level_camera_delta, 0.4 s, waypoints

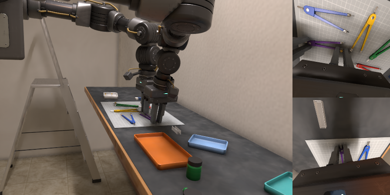R 50 240 771, -9 98 16, -87 0 -50, 15. L 10 233 868, 0 100 0, -38 0 92, 14. Base. Camera 257, 1 21 98, 100 -6 0

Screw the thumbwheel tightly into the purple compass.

R500500500500500500494 L499500501500501500486 B500500500
